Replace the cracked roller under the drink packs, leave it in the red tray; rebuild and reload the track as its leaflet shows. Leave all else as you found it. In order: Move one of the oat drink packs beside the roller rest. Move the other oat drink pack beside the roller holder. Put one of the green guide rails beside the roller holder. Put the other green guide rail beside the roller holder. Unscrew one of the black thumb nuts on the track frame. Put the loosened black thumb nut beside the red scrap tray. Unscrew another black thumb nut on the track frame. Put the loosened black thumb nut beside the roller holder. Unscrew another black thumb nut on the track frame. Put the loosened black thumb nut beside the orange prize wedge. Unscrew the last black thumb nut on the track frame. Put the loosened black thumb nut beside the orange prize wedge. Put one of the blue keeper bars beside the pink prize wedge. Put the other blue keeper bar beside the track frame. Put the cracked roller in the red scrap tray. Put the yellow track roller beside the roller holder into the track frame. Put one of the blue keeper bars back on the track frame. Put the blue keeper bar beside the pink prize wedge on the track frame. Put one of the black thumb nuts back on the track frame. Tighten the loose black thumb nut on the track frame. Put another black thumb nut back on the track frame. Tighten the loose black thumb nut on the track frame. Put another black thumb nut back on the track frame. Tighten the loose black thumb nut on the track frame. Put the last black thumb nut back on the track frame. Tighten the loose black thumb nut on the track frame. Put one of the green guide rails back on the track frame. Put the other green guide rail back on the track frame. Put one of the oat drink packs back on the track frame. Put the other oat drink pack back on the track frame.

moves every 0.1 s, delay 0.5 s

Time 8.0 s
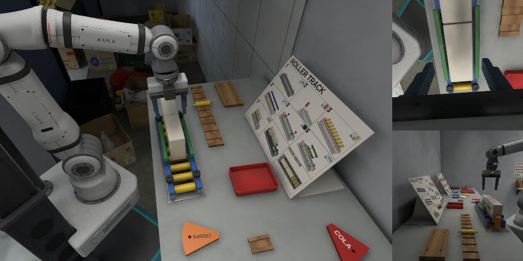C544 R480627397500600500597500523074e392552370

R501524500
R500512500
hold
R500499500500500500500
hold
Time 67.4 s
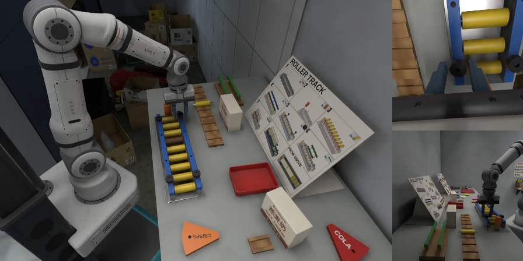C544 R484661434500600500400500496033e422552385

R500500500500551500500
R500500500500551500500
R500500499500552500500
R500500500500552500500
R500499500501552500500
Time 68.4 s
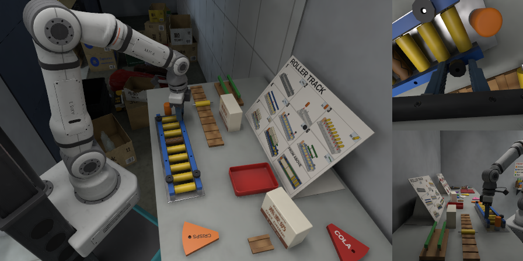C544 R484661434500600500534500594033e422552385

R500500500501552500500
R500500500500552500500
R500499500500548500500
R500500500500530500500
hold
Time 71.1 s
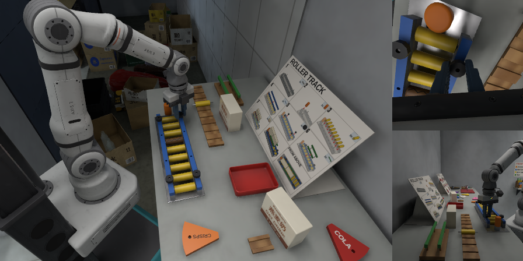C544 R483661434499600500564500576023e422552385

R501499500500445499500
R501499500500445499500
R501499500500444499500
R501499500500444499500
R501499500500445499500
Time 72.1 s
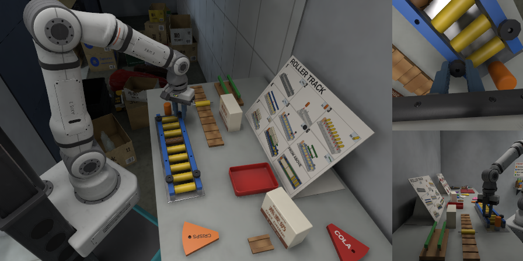C544 R484661434500600499402500518023e422552385

R501499500500444499500
R500499500500444499500
R500499500500444499500
R500499500500448500500
R500499500501468500500
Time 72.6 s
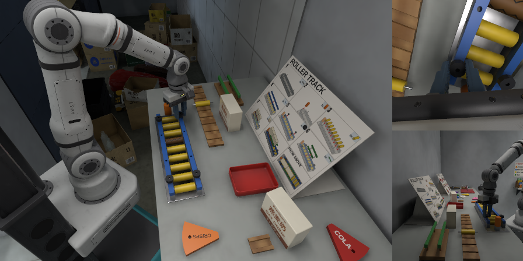C544 R484661434500600500435499424023e422552385

R500499500501489499500
hold
R500499500500500500500
hold
hold
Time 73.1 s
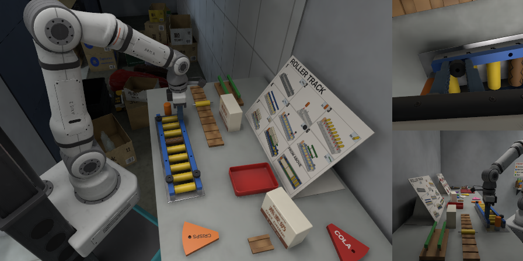C544 R484661434500600500520500402023e422552385

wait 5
R500498500500500500510
hold
hold
R500500500
R500500500500512500500
R500500500500533500500
R500500500500547500500
R500500500501551500500
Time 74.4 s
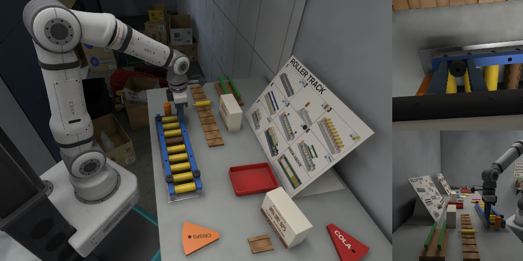C544 R484660434500600500521500402033e422552385

R500500500501552500500
R500500499500552500500
R500500500500552501500
R500500500500552501500
R500500500500552500500
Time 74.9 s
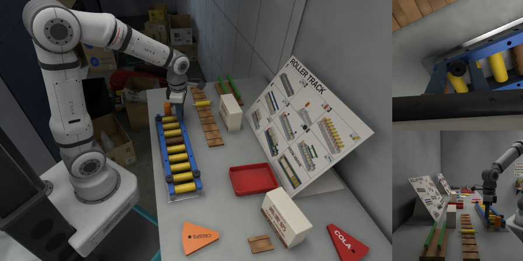C544 R484660434500600500470500405033e422552385

R500500500500552500500
R500499500500552500500
R500500500500552501500
R500500500500551501500
R500500500500552500500
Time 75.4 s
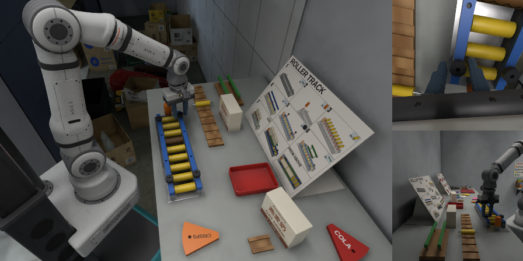C544 R484661434500600500404500472033e422552385

R500500500500552500500
R500500500501552500500
R500500500501552500500
R500499500500552500500
R500499500500552501500
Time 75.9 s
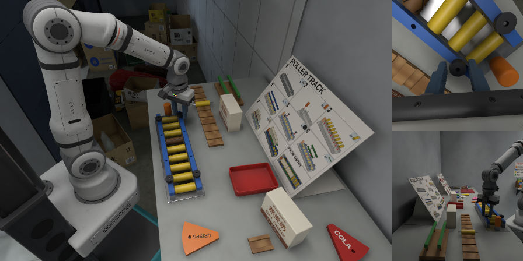C544 R484661434500600500423500564033e422552385

R500500500500552501500
R500500500500552500500
R500500500500551500500
R500500500500551500500
R500500500500552500500
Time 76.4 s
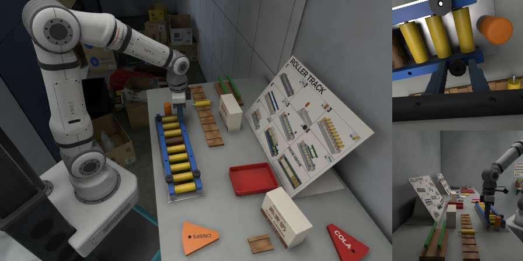C544 R484660434500600500511500599033e422552385

R500500500500541500500
R500500500501520500500
hold
hold
R500499500500499500481
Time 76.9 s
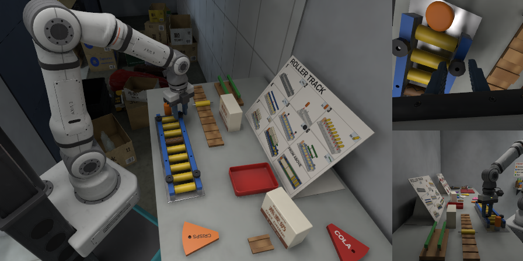C544 R484661434500600500588500547033e422552385

hold
hold
hold
R501500500
hold
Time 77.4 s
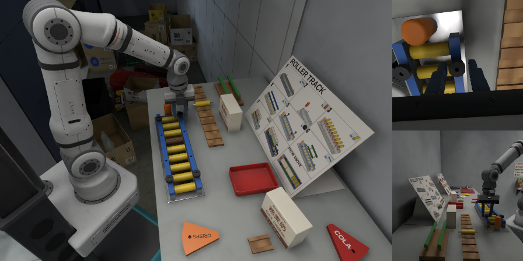C544 R484661434500600500598500521033e422552385

R501500500500496499500
R501500500500477499500
R501500500500456499500
R501500500500447499500
R501500500500445499500
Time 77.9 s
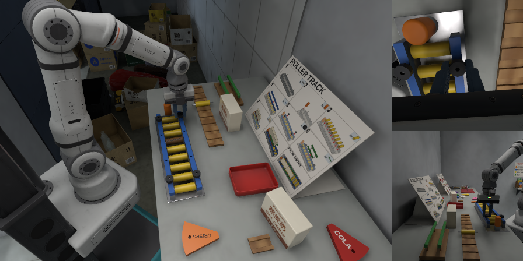C544 R484660434500600500598500521023e422552385

R501500500500444499500
R501500500500444499500
R501500500500445499500
R501500500500445499500
R501500500500445499500
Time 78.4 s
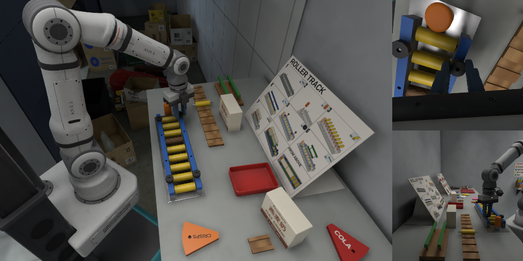C544 R484660434499600500565500576023e422552385

R501500500500445499500
R501500500500444499500
R501500500501444499500
R501500500501445499500
R501500500500445499500
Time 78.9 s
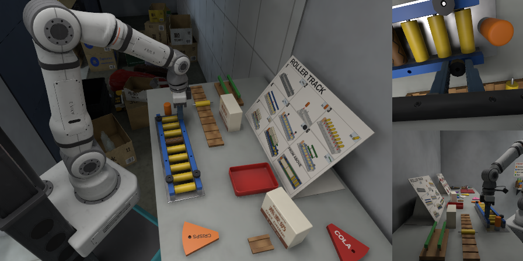C544 R484660434499600500467500594023e422552385

R501500500500445499500
R501500500501445499500
R501500500500444499500
R501500500500444499500
R501500500500445499500
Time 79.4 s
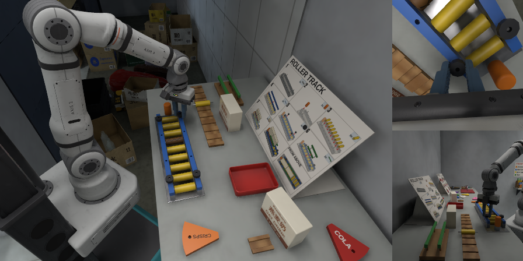C544 R484660434499600500402499519023e422552385

R500499500500445499500
R500499500500445500500
R500499500500449500500
R500499500500468500500
R500499500500488500500
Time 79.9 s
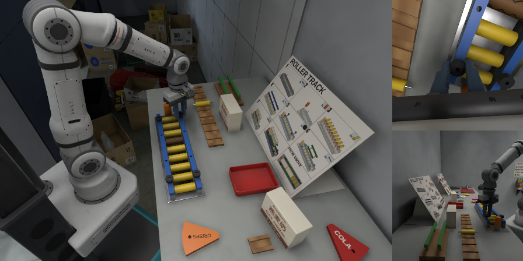C544 R484660434500600500435500424023e422552385

hold
hold
hold
hold
hold
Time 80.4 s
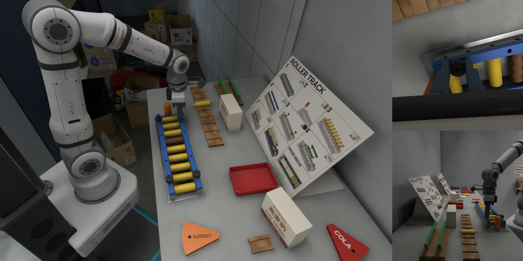C544 R484660434500600500509500400023e422552385

R500501500
hold
R500500500
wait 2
R501486499500507500500
R503474496500515500500
R510475487501529500500
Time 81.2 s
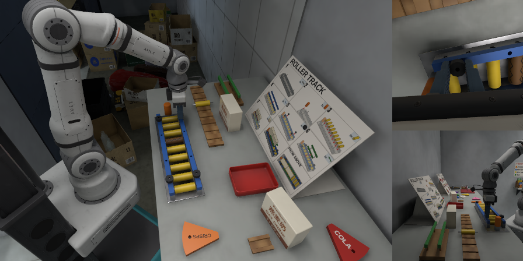C544 R484660434500600500510500400023e422552385

R518484479500542500500
R523493473500548500500
R525499471500549500500
R525503470500550500500
R525505470499550500500
R525506470499550500500
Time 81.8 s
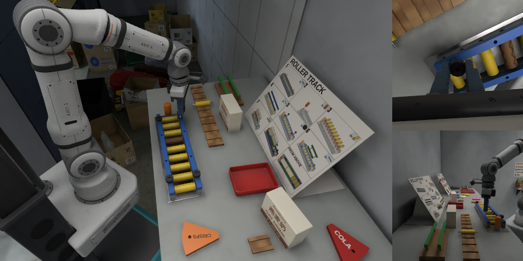C544 R488651429500600500468500405023e419551381

R526506470500551500500
R525507471500551500500
R524509471500550500500
R524510471500550500500
R524512471500550500500
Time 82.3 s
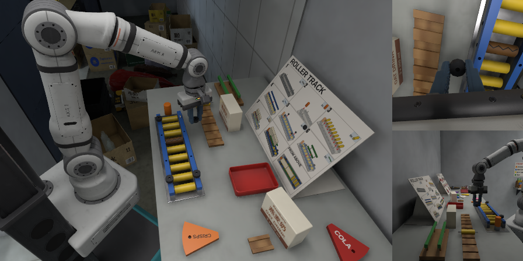C544 R502652413500600500405500470023e424552381

R523515473499550500500
R520520476499548500500
R513526485500538500500
R506530493500525500500
R502527498500512500500
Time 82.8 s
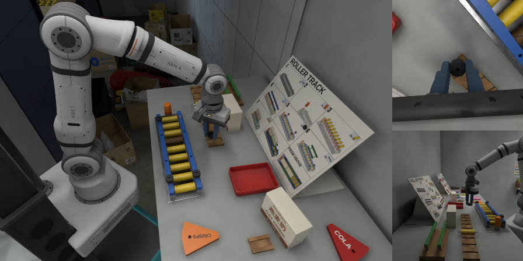C544 R515657397500600501421499561023e435554380

R500521500
R500511500500500499500
hold
R500502500500500500500
hold
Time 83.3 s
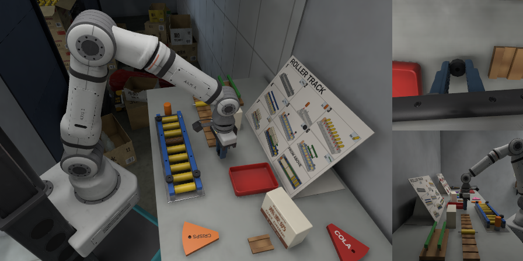C544 R522671390499600500469500595023e447558380

R500500500
hold
hold
hold
R500500500500500500515
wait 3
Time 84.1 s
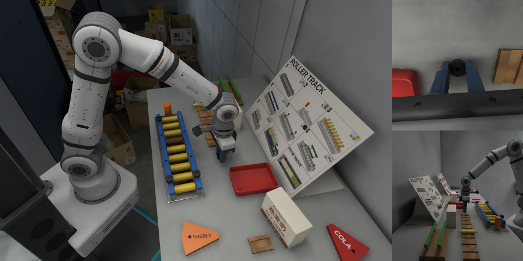C544 R522673390500600500470500595023e448559380

R500499500
R500489500
R499477501500502500500
R492471505500512500500
R483471512500524500500
R472475519500532500500
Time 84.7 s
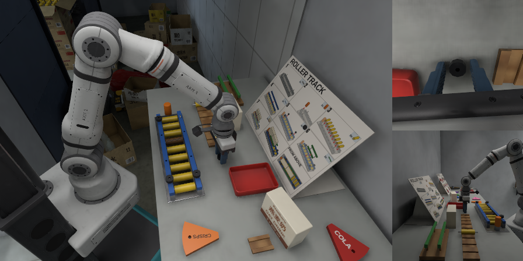C544 R522673390500600500470500595038e448559380

R465480524500536500500
R461484526501537501500
R460486527501537501500
R460487527501538501500
R459488527501538500500
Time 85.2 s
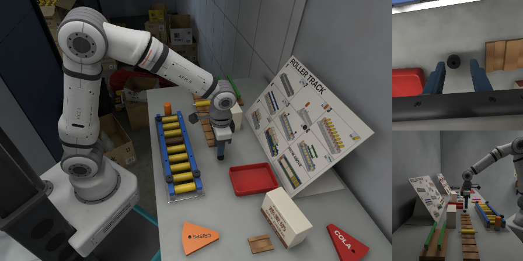C544 R516661394500600500494500600038e435554380

R459489528501538500500
R459490528501538501500
R459492528501538501500
R459493528501538501500
R461497527501536501500
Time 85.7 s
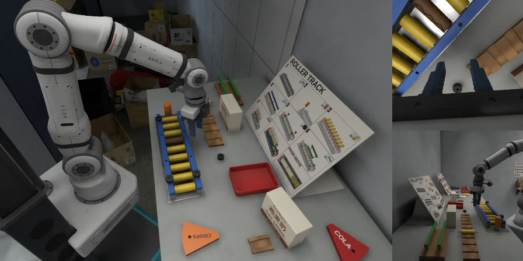C544 R495652408500600500560500580038e416551378

R465503525501533501500
R474510518501526501500
R484517511500519501500
R493514505500512501500
R498506502
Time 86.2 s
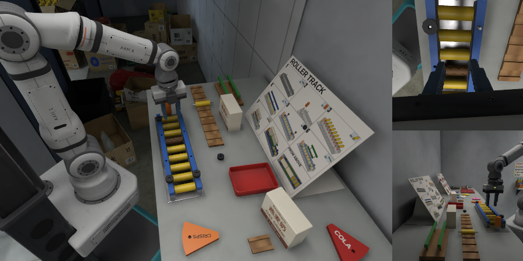C544 R473648422501600500598499521038e404551371

hold
hold
hold
hold
R500509500
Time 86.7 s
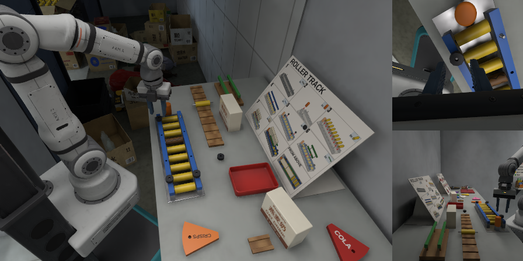C544 R463653429500600499599500483038e405551371

R500518501
R500520501
R500516500
R500508500
hold
hold
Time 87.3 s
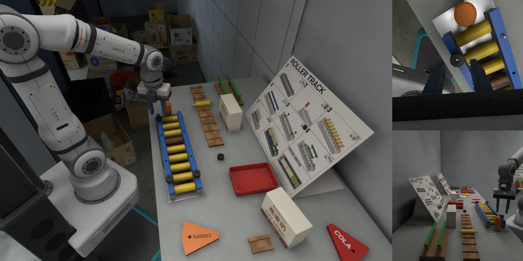C544 R463656429500600500599500484038e407551372

R500500499500500500476
hold
hold
hold
hold
hold
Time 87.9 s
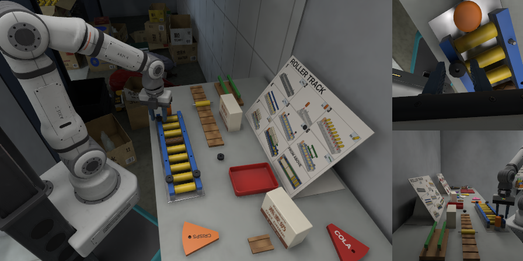C544 R463662429500600500599500484038e409551374

R500499500500496500500
R500499500500477500500
R500499500500457500500
R500499500500447500500
R501499500500445499500
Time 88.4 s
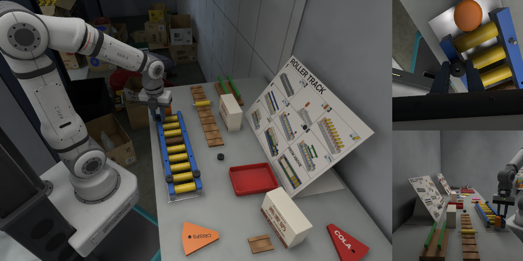C544 R463662429500600500599500484023e409551374

R501499500500445499500
R501499500500445499500
R501499500500445499500
R501499500500445499500
R501499500501446499500
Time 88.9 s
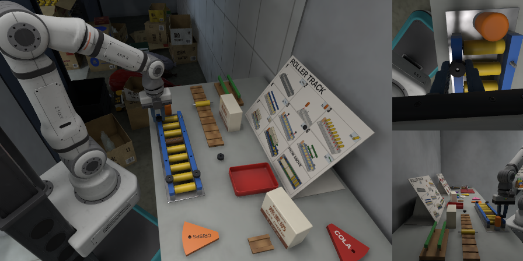C544 R463662429500600500589500546023e409551374

R501499500501446499500
R501499500500445499500
R501499501500445499500
R501499501500445499500
R501499501500445499500
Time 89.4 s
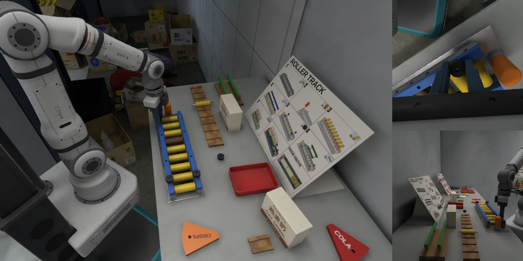C544 R463662429500600500505500600023e409551374

R501499501500445499500
R501499501500445499500
R501499501500445499500
R501499501500445499500
R500499501500445499500
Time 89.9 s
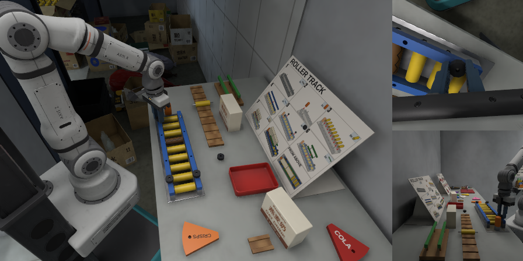C544 R463661429500600500417500556023e409551374

R500499501501445499500
R500499501501446499500
R500499501500446499500
R500499501500445499500
R500499501500445499500
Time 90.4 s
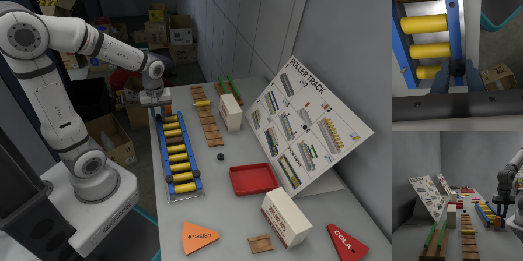C544 R463661429500600500410499457023e409551374

R500499501500445499500
R500499500500449499500
R500499500501468500500
hold
hold
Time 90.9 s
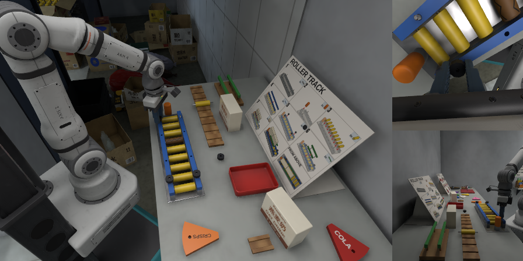C544 R463661429500600500490500400023e409551374

R500499500500500500500
hold
hold
hold
hold
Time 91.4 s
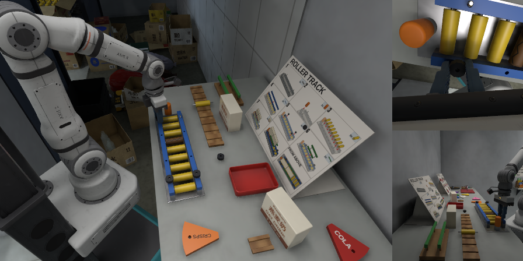C544 R463661429500600500548500412023e408551374

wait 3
R500499500500500500510
hold
hold
R500499500
hold
hold
R500500500500512500500
R500500500500532500500
R500500500500547500500
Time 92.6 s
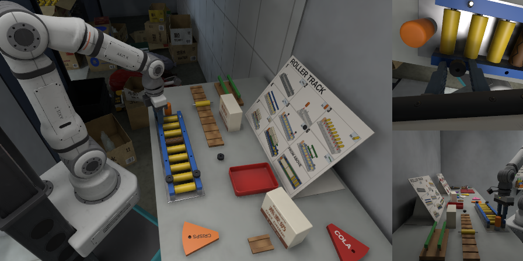C544 R463661429500600500548500412033e408551374

R500500500500551500500
R500500500500552500500
R500500500500552500500
R500499500500552500500
R500499500500552500500
R500500500501552500500
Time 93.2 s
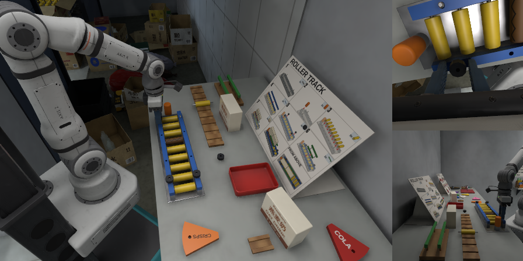C544 R463661429500600500489500401033e408551374

R500500500501552500500
R500500500500552501500
R500500500500552501500
R500500500500552500500
R500500500500552500500
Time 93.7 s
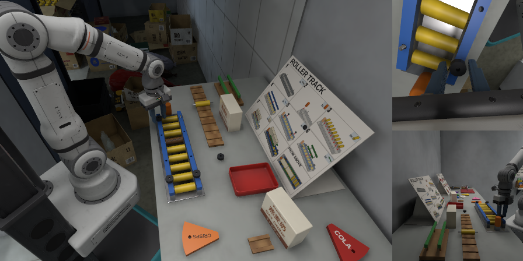C544 R463661429500600500411500454033e408551374

R500500500500552501500
R500500500500552501500
R500500500500552500500
R500500500500551500500
R500500500501551500500
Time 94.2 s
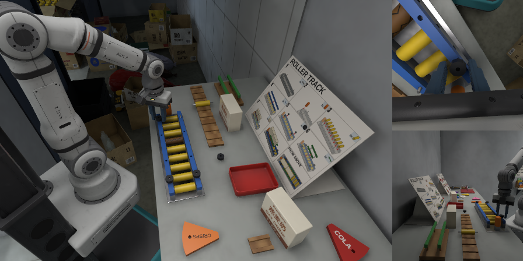C544 R463661429500600500413500549033e408551374

R500499500501552500500
R499499500500552501500
R500500500500552501500
R500500500500552500500
R500500500500552500500
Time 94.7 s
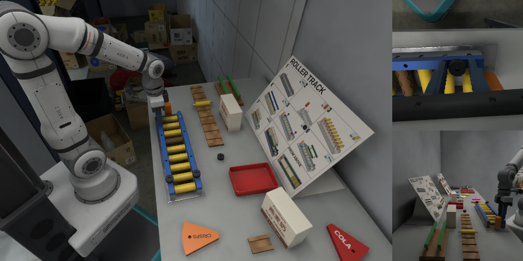C544 R463661429500600500491500600033e408551374

R500500500500552500500
R500500500500552500500
R500500500501552500500
R500500500501552500500
R500500500500540500500
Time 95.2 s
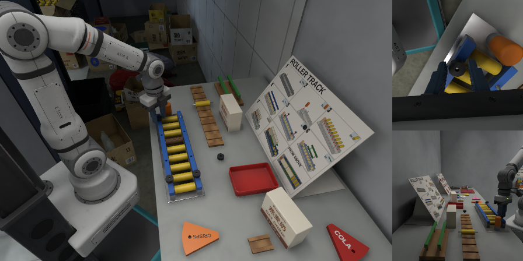C544 R463661429500600500578500562033e408551374

R500500500500519500500
R500499500500505500500
hold
R500500500
hold
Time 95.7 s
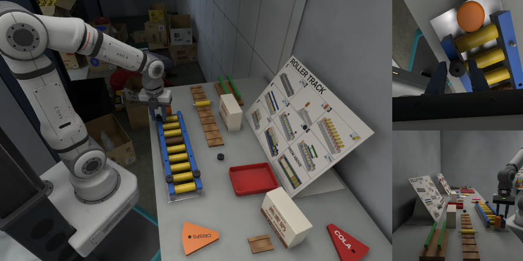C544 R463661429500600500597500476033e408551374

hold
R500501500
hold
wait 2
R500500500500500500481
hold
